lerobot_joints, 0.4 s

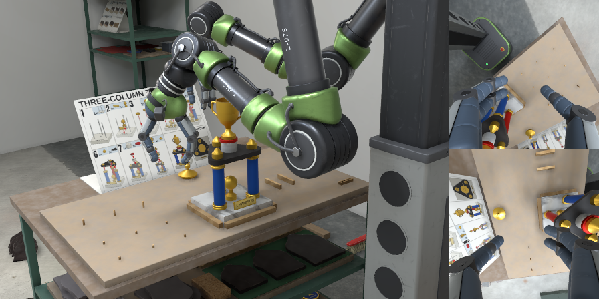R joints -32 28 88 -21 -84 -149, 601 53 280, -3 -1 -100, -100 6 3, 66, tips 0 -42 146, 12 41 146, -12 41 147. L joints 7 -22 140 -23 -85 -147, 346 296 244, 0 0 -100, 71 70 0, 53, tips 0 36 146, 12 -35 147, -12 -34 147. Torso joints 781. Base. Camera -659 840 638, 78 -54 -32, -58 -82 -4
{"right_j1.pos": -31.5, "right_j2.pos": 27.9, "right_j3.pos": 88.1, "right_j4.pos": -21.3, "right_j5.pos": -83.6, "right_j6.pos": -149.4, "right_grip.pos": 52, "right_thumb_x.pos": 0.0, "right_thumb_y.pos": -42.4, "right_thumb_z.pos": 145.8, "right_index_x.pos": 11.5, "right_index_y.pos": 40.7, "right_index_z.pos": 146.4, "right_middle_x.pos": -11.5, "right_middle_y.pos": 40.5, "right_middle_z.pos": 146.6, "left_j1.pos": 6.6, "left_j2.pos": -22.1, "left_j3.pos": 140.0, "left_j4.pos": -23.5, "left_j5.pos": -84.8, "left_j6.pos": -146.7, "left_grip.pos": 42, "left_thumb_x.pos": 0.0, "left_thumb_y.pos": 35.8, "left_thumb_z.pos": 145.6, "left_index_x.pos": 11.5, "left_index_y.pos": -34.7, "left_index_z.pos": 146.8, "left_middle_x.pos": -11.5, "left_middle_y.pos": -34.5, "left_middle_z.pos": 146.5, "t1.pos": 781.2, "forward.pos": 0.0, "left.pos": 0.0, "turn_left.pos": 0.0}

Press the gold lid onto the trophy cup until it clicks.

{"right_j1.pos": -25.8, "right_j2.pos": 35.8, "right_j3.pos": 61.1, "right_j4.pos": -14.2, "right_j5.pos": -59.4, "right_j6.pos": -157.8, "right_grip.pos": 52, "right_thumb_x.pos": 0.0, "right_thumb_y.pos": -42.4, "right_thumb_z.pos": 145.8, "right_index_x.pos": 11.5, "right_index_y.pos": 41.0, "right_index_z.pos": 146.4, "right_middle_x.pos": -11.5, "right_middle_y.pos": 40.0, "right_middle_z.pos": 146.6, "left_j1.pos": 6.6, "left_j2.pos": -22.1, "left_j3.pos": 140.0, "left_j4.pos": -23.4, "left_j5.pos": -84.8, "left_j6.pos": -146.7, "left_grip.pos": 42, "left_thumb_x.pos": 0.0, "left_thumb_y.pos": 36.3, "left_thumb_z.pos": 145.7, "left_index_x.pos": 11.5, "left_index_y.pos": -35.4, "left_index_z.pos": 147.1, "left_middle_x.pos": -11.5, "left_middle_y.pos": -34.6, "left_middle_z.pos": 146.7, "t1.pos": 781.2, "forward.pos": 0.2, "left.pos": -0.2, "turn_left.pos": 0.0}
